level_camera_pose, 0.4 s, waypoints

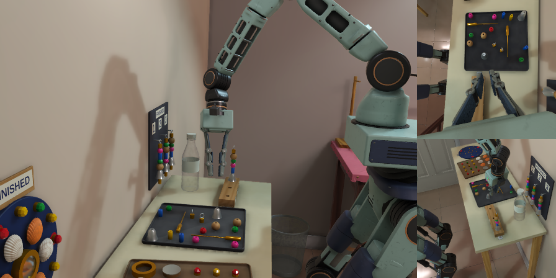R 36 379 1165, 2 93 -36, -99 -4 -15, 19. Base. Camera 499, 1 24 97, 100 -4 0
R509595541502593464401496485019 B500500500

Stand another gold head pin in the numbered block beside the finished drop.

R490604511494575434400499507019
